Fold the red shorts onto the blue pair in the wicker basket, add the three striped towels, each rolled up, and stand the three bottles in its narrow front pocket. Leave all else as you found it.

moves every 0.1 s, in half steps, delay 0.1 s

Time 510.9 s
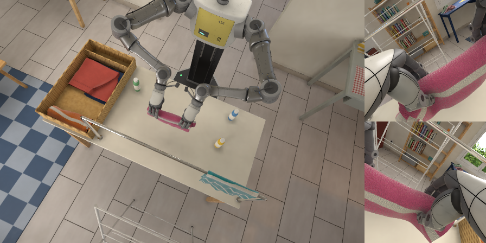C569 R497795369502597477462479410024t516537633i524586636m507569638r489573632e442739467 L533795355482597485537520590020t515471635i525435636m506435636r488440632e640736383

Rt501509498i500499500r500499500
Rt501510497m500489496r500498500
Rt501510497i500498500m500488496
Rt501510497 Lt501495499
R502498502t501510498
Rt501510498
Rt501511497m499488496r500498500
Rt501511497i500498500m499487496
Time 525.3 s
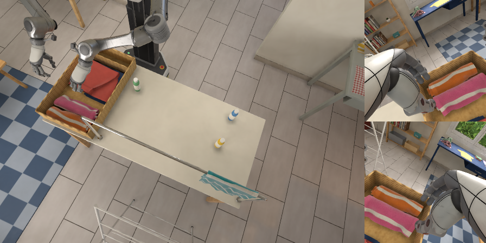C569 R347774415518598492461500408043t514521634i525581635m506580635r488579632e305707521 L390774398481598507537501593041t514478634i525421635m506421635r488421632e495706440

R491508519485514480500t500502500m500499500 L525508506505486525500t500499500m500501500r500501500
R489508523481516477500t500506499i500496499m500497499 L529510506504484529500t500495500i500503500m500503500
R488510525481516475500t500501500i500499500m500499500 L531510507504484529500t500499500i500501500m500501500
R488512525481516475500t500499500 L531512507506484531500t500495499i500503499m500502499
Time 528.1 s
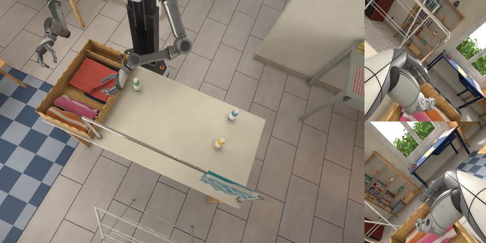C569 R338785434550526418414510450037t514524634i525577635m506578635r488578632e315783572 L417785401406526477474490596038t514476634i525423635m506422635r488422631e532783482

B501519500
B502523500
B502527500
B502532500
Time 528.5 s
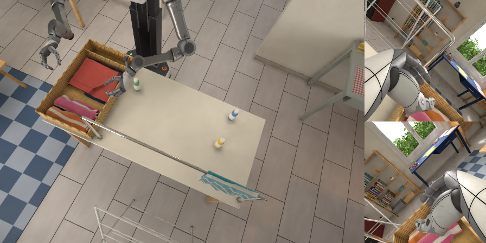C569 R346785430550526418414510450037t514524634i525577635m506578635r488578632e324783567 L425785397406526477474490596038t514476634i525423635m506422635r488422631e541783478

B503536500
B503540500
B503545501
B503548501
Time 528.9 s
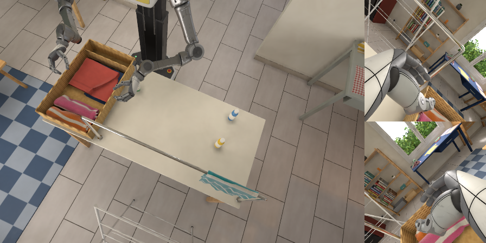C569 R360785422550526418414510450037t514524634i525577635m506578635r488578632e340783559 L440785390406526477474490596038t514476634i525423635m506422635r488422631e557783470

B504551500
B504555500
B504558500
B504560501
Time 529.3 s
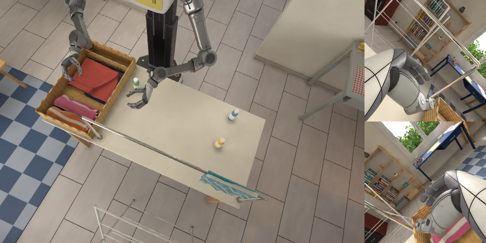C569 R382785412550526418414510450037t514524634i525577635m506578635r488578632e362783548 L461785379406526477474490596038t514476634i525423635m506422635r488422631e579783459

L504498501 B505563501
B505566500
B505567500
B505569501
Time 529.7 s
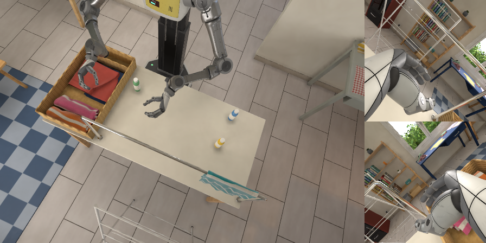C569 R407785399551526418414510450037t514524634i525577635m506578635r488578632e387783535 L487785366406526477474490596038t514476634i525423635m506422635r488422631e605783446

B505571501
B505573500
B505573500
B505573500
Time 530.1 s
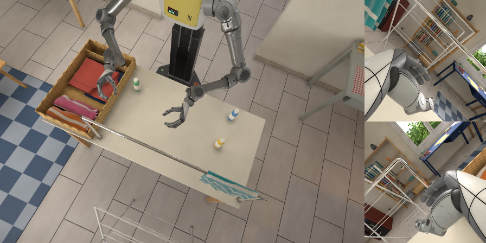C569 R436785385551526418414510450037t514524634i525577635m506578635r488578632e416783521 L516785352406526477474490596038t514476634i525423635m506422635r488422631e633783432

B505574501
B505574501
B506574500
B506573500
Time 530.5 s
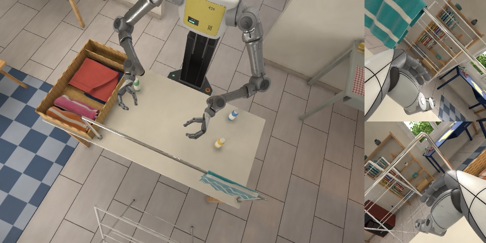C569 R466785370551526418414510450037t514524634i525577635m506578635r488578632e446783506 L546785337406526477473490596038t514476634i525423635m506422635r488422631e663783417

B505571501
B505570501
B505569500
B504567500
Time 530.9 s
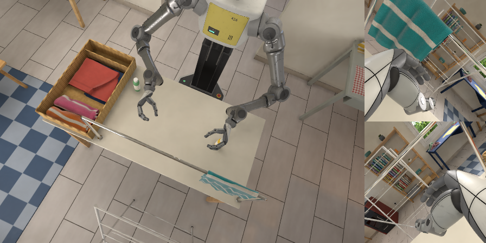C569 R495785355551526418414510450037t514524634i525577635m506578635r488578632e474783492 L574785323406526477473490596038t514476634i525423635m506422635r488422631e691783404

B504565500
B505562501
B505560501
B504557500
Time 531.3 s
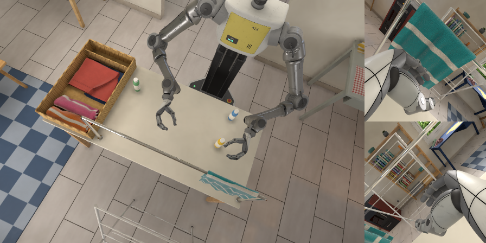C569 R521785343551526418414510450037t514524634i525577635m506578635r488578632e499783479 L601785310406526476473490596038t514476634i525423635m506422635r488422631e716783391

B504554500
B503550500
B503546500
B503543500
